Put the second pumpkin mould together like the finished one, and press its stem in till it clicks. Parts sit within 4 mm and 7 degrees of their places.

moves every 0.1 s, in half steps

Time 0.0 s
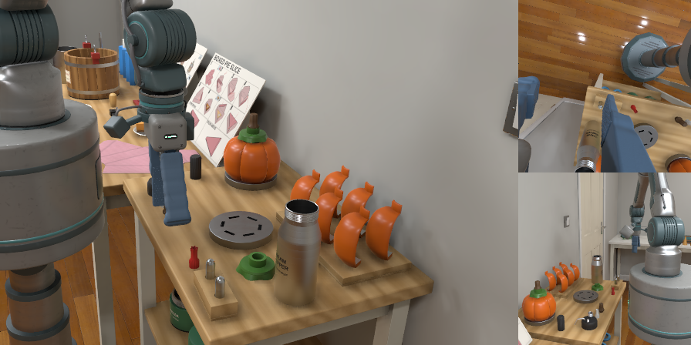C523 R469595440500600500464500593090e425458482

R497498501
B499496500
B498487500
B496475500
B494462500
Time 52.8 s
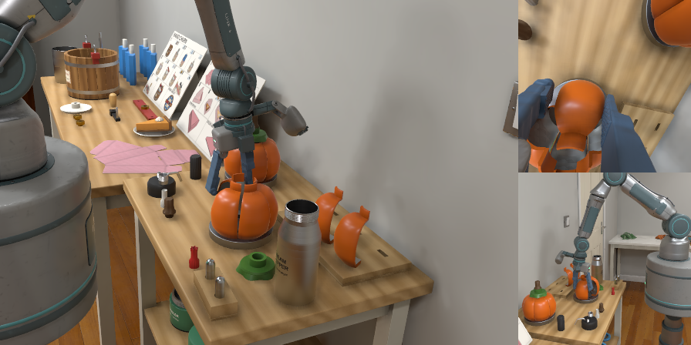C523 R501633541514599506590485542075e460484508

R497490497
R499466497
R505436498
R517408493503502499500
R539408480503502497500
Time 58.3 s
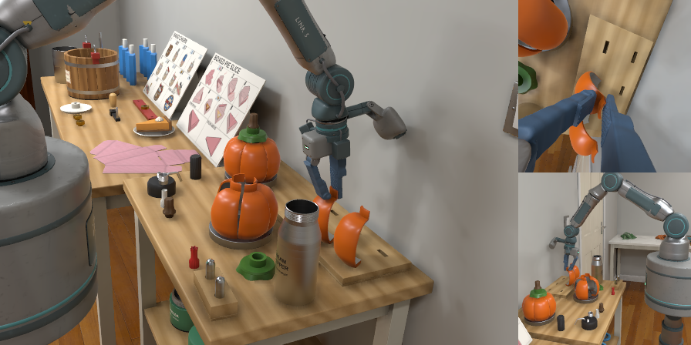C523 R549623515516598508589483542007e479490486

hold
hold
hold
hold
R496472499
R496442499
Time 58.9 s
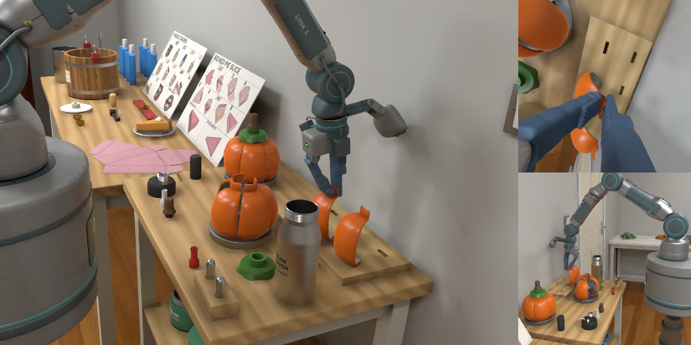C523 R549620515515599508589483542007e478489485

R496406499
R492386499
R469378504497506501500
R438388508497514503500
R404418513497522508500
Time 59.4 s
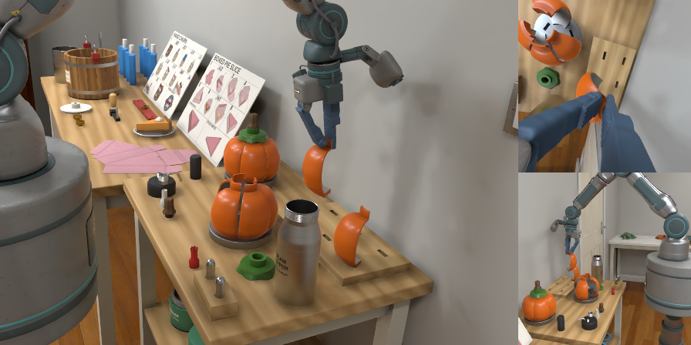C523 R540593516516599506592483536006e464472482

R381446518497528509500
R368470519496530511500
R366480521496530511500
R364488520498530512500
R364494520500530513500
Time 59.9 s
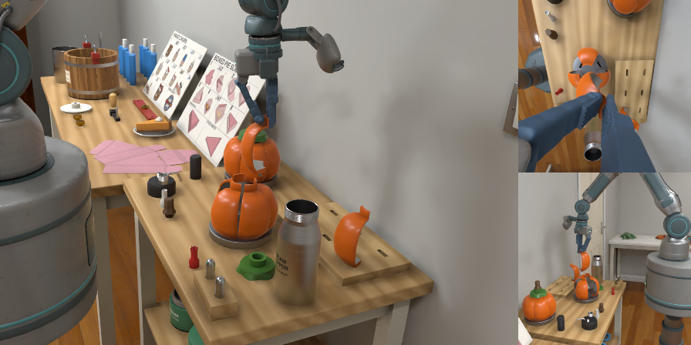C523 R507587521508600501599492510006e445458483

R364508518500530513500
R375530518500528513500
R420570510499520510500
R471606503500510506500
R511616498
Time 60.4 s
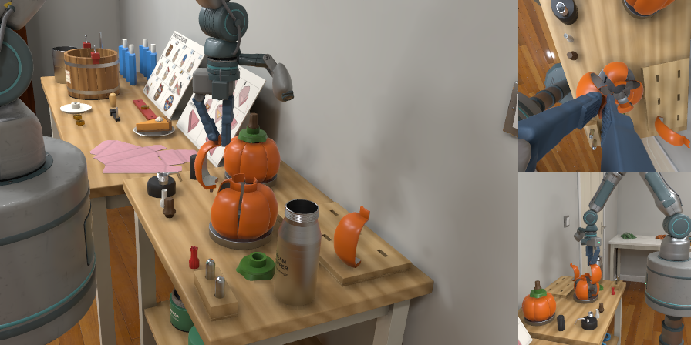C523 R487603524501600499600499493006e442459489

R527600495
R524568493
R515542495
R508518496
hold
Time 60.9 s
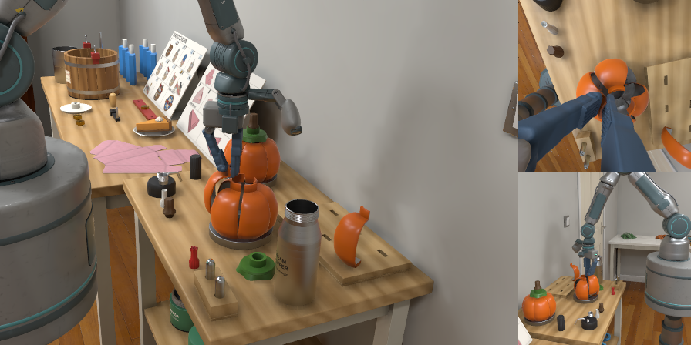C523 R492617523501600500600499493006e454470496

hold
hold
R498498499
hold
hold
R499496497
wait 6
R501498498
R505498498
